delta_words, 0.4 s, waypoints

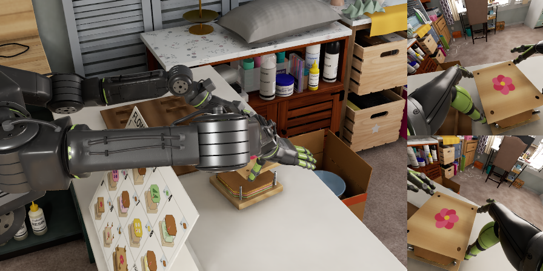R 139 779 1055, -17 94 29, 89 2 46, 96, tips 8 -12 122, 18 106 124, 4 153 102, -18 147 95, -39 125 83. L 59 774 1182, 24 89 -38, -82 -2 -57, 96, tips 9 11 123, 17 -106 124, 4 -131 114, -17 -144 98, -32 -103 103. Base. Camera 870, -2 54 84, 100 4 0

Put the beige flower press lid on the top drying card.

R right 1 down 9 away 4 tipaway 0t507500501i503499500r500500500l500500500 L right 6 down 10 near 5 tipright 1t506501501i504500501m500500500r500500500l500500500 B500500500
